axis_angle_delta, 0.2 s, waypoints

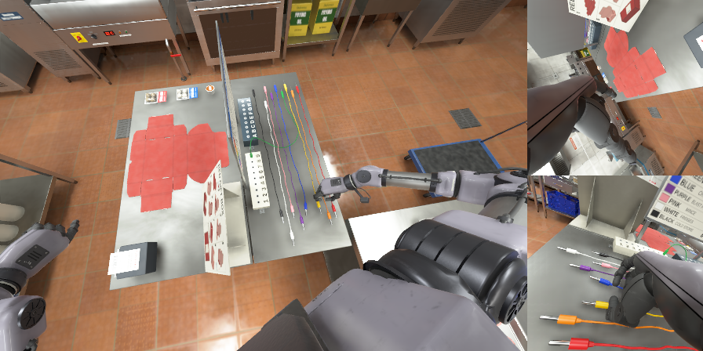R 208 -355 64, -15 23 -96, 67 74 8, 9, tips 16 30 108, 22 63 109, 5 44 74, -11 40 66, -27 38 59. L 546 431 353, 77 41 -49, -28 90 33, 71, tips 15 12 123, 26 -104 124, 5 -44 74, -11 -40 66, -27 -37 59. Base. Head -34 69. Camera 206 -32 843, 30 -20 -93, -57 -82 0

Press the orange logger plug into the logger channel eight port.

right position: -3.2 -1.0 -1.6; rotation: 0.08 0.97 -0.24 10.2; gripper: 0.9; thumb: 0.0 0.0 0.0; index: 0.0 0.0 0.0; middle: 0.0 0.0 0.0; ring: 0.0 0.0 0.0; little: -0.1 0.0 0.0
left position: 0.0 0.0 0.0; gripper: 7.2; thumb: 0.0 0.0 0.0; index: 0.0 0.0 0.0; middle: 0.0 0.0 0.0; ring: 0.0 0.1 0.0; little: 0.0 0.0 0.0
base: 0.0 0.0 0.0
